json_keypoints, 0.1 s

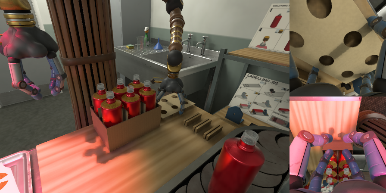R 502 -290 305, 0 0 -100, -75 66 0, 42, tips 0 -31 179, 31 0 178, 0 31 179, -31 0 178. L 457 293 32, 0 0 -100, -100 -5 0, 168, tips 0 97 179, 140 0 162, 1 -91 179, -138 0 165. Base. Camera 1022 -260 519, -73 48 -49, 54 84 1
{"right": {"points": [502.2, -290.3, 424.6, 525.1, -310.5, 304.5, 478.9, -269.4, 304.7], "thumb": [0.0, -30.8, 178.6], "index": [30.7, 0.2, 178.4], "middle": [0.3, 30.7, 178.9], "ring": [-30.5, 0.0, 178.4]}, "left": {"points": [457.3, 292.5, 151.9, 363.0, 287.7, 32.4, 550.5, 297.9, 31.5], "thumb": [0.0, 96.5, 178.9], "index": [140.4, 0.1, 161.8], "middle": [1.1, -90.9, 179.0], "ring": [-137.9, -0.4, 164.5]}, "base": [0.0, 0.0, 0.000]}

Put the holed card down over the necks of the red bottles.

{"right": {"points": [502.1, -290.3, 424.7, 525.1, -310.6, 304.6, 478.6, -269.3, 304.8], "thumb": [0.0, -30.9, 178.6], "index": [30.3, -0.1, 178.6], "middle": [0.5, 31.2, 179.1], "ring": [-30.9, 0.0, 178.2]}, "left": {"points": [457.8, 293.0, 155.2, 371.5, 288.1, 35.3, 544.0, 297.7, 35.2], "thumb": [0.0, 75.9, 180.6], "index": [133.4, 0.3, 167.0], "middle": [-0.3, -61.8, 179.2], "ring": [-130.0, -0.2, 170.4]}, "base": [0.1, 0.2, 0.000]}
